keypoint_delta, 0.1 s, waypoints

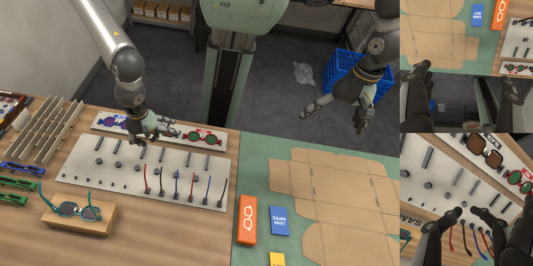R -120 674 482, 9 99 8, 88 -12 46, 14, tips 0 -17 145, 23 102 129, 0 15 147, -23 101 131. L 400 487 448, 0 100 0, -99 0 16, 126, tips 0 76 145, 23 -74 147, 0 -74 147, -23 -74 147. Base. Camera 815, 6 79 61, 100 -8 0

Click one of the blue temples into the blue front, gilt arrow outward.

R537480450499501508513499492t500500500i500500500m500500501r500502498 L500500500 B500500500
